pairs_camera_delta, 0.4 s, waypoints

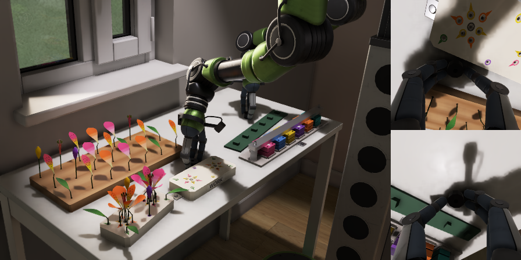R 184 -61 1525, -3 90 43, -9 -43 90, 32, tips 0 -26 145, 12 24 146, -12 24 146. L -9 83 1204, -4 90 43, -38 39 -84, 32, tips 0 24 145, 12 -25 147, -12 -25 147. Base. Camera 608, 4 -90 -43

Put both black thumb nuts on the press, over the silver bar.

R: position x=+0 y=+0 z=+0 rotation rx=+0.1 ry=+0.7 rz=+0.0 grip=-9 thumb thumb_x=+0 thumb_y=+4 thumb_z=+0 index index_x=+0 index_y=-4 index_z=+0 middle middle_x=+0 middle_y=-5 middle_z=+0 | L: position x=+0 y=+0 z=+0 rotation rx=+0.2 ry=-0.5 rz=-0.2 grip=-23 thumb thumb_x=+0 thumb_y=-6 thumb_z=-1 index index_x=+0 index_y=+6 index_z=-1 middle middle_x=+0 middle_y=+6 middle_z=-1 | base forward=+0 left=+0 turn_left=+0.0
